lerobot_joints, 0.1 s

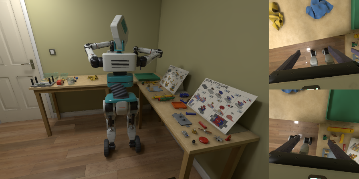R joints 111 55 -92 119 -72 97 -116, 378 -226 218, 0 0 -100, 0 -100 0, 128. L joints 114 22 -89 91 -68 100 -109, 436 69 284, 0 0 -100, 0 -100 0, 128. Torso joints 340. Base. Camera -1243 65 563, 92 -16 -36, -17 -99 2
{"right_j1.pos": 110.7, "right_j2.pos": 55.5, "right_j3.pos": -92.1, "right_j4.pos": 118.6, "right_j5.pos": -72.4, "right_j6.pos": 97.4, "right_j7.pos": -116.0, "right_grip.pos": 100, "left_j1.pos": 113.8, "left_j2.pos": 22.2, "left_j3.pos": -88.6, "left_j4.pos": 90.5, "left_j5.pos": -67.6, "left_j6.pos": 99.9, "left_j7.pos": -109.4, "left_grip.pos": 100, "t1.pos": 340.3, "forward.pos": 0.0, "left.pos": 0.0, "turn_left.pos": 0.0}

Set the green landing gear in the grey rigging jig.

{"right_j1.pos": 110.7, "right_j2.pos": 55.6, "right_j3.pos": -92.1, "right_j4.pos": 118.6, "right_j5.pos": -72.4, "right_j6.pos": 97.4, "right_j7.pos": -116.1, "right_grip.pos": 100, "left_j1.pos": 113.8, "left_j2.pos": 22.2, "left_j3.pos": -88.6, "left_j4.pos": 90.5, "left_j5.pos": -67.7, "left_j6.pos": 99.9, "left_j7.pos": -109.4, "left_grip.pos": 100, "t1.pos": 340.4, "forward.pos": 0.1, "left.pos": 0.0, "turn_left.pos": -5.6}
